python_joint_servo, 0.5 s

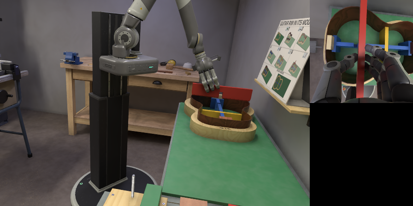R joints -44 21 12 134 90 -17 20, 390 371 1033, 40 23 -88, 61 -79 7, 12, tips 0 -19 175, 30 17 178, 0 16 178, -30 15 178. Torso joints 884. Base. Camera 1114 -776 1346, -68 66 -32, 68 73 7
arm.servo_j([-0.765, 0.369, 0.201, 2.344, 1.578, -0.303, 0.351])
arm.gripper.move(0.012)
arm.move_thumb(0.000, -0.019, 0.175)
arm.move_index(0.030, 0.017, 0.178)
arm.move_middle(0.000, 0.016, 0.178)
arm.move_ring(-0.030, 0.015, 0.178)
torso.move(0.884)
base.move(0.000, 0.000, 0.000)

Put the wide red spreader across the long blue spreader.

arm.servo_j([-0.801, 0.408, 0.217, 2.326, 1.536, -0.340, 0.451])
arm.gripper.move(0.001)
arm.move_thumb(0.000, 0.006, 0.163)
arm.move_index(0.030, 0.002, 0.172)
arm.move_middle(0.000, 0.002, 0.173)
arm.move_ring(-0.030, 0.000, 0.172)
